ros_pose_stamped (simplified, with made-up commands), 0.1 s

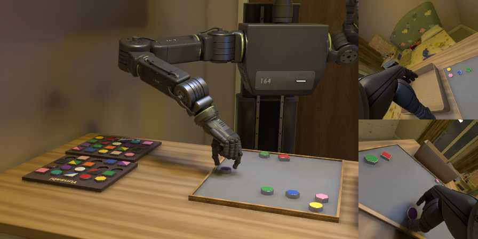R 488 -243 34, 0 0 -100, 53 85 0, 23, tips 13 15 105, 13 64 105, 5 36 63, -8 34 55, -18 33 50. L 510 55 373, 0 0 -100, -100 0 0, 81, tips 13 10 103, 18 -89 104, 3 -90 105, -11 -90 102, -24 -88 86. Base. Camera 1631 -427 415, -97 5 -23, 5 100 1
right_pose: {position: {x: 0.4878, y: -0.2435, z: 0.0338}, orientation: {x: -0.278, y: -0.961, z: 0.002, w: 0.001}}
right_gripper: {position: 0.0228}
right_thumb: {thumb_x: 0.0128, thumb_y: 0.0148, thumb_z: 0.1046}
right_index: {index_x: 0.0125, index_y: 0.0639, index_z: 0.1055}
right_middle: {middle_x: 0.0055, middle_y: 0.0363, middle_z: 0.0625}
right_ring: {ring_x: -0.0081, ring_y: 0.0343, ring_z: 0.0551}
right_little: {little_x: -0.0175, little_y: 0.0332, little_z: 0.0501}
left_pose: {position: {x: 0.5099, y: 0.0553, z: 0.3731}, orientation: {x: 0.707, y: -0.707, z: -0.001, w: 0.000}}
left_gripper: {position: 0.0806}
left_thumb: {thumb_x: 0.0126, thumb_y: 0.0103, thumb_z: 0.1033}
left_index: {index_x: 0.0177, index_y: -0.0890, index_z: 0.1043}
left_middle: {middle_x: 0.0033, middle_y: -0.0895, middle_z: 0.1052}
left_ring: {ring_x: -0.0105, ring_y: -0.0901, ring_z: 0.1021}
left_little: {little_x: -0.0237, little_y: -0.0879, little_z: 0.0857}
base: {forward: 0.0000, left: 0.0000, turn_left: 0.000}

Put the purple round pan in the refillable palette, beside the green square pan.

right_pose: {position: {x: 0.4879, y: -0.2422, z: 0.0243}, orientation: {x: -0.278, y: -0.961, z: 0.002, w: 0.000}}
right_gripper: {position: 0.0165}
right_thumb: {thumb_x: 0.0128, thumb_y: 0.0187, thumb_z: 0.1041}
right_index: {index_x: 0.0125, index_y: 0.0600, index_z: 0.1050}
right_middle: {middle_x: 0.0052, middle_y: 0.0364, middle_z: 0.0621}
right_little: {little_x: -0.0173, little_y: 0.0332, little_z: 0.0502}
left_pose: {position: {x: 0.5099, y: 0.0552, z: 0.3731}, orientation: {x: 0.707, y: -0.707, z: -0.001, w: 0.000}}
